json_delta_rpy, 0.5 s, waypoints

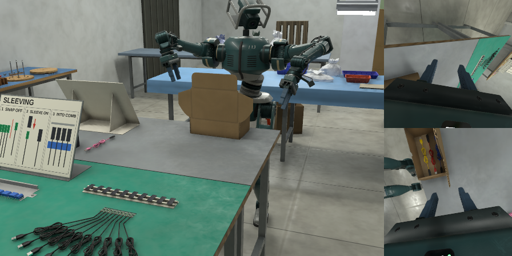R 588 -213 1086, 1 32 -95, 100 -3 0, 50. L 646 334 1006, 55 -22 -81, 82 -6 57, 51. Base. Camera 2332 595 1436, -88 -37 -31, -38 93 -2

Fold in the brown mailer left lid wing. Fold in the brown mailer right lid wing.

{"right": {"rotation": {"roll": 0.5, "pitch": -0.2, "yaw": -0.1}}, "left": {"position": {"x": -19.5, "y": -36.9, "z": -0.4}, "rotation": {"roll": -11.3, "pitch": 19.4, "yaw": -2.8}}, "base": {"forward": 0.1, "left": 0.1, "turn_left": 0.0}}
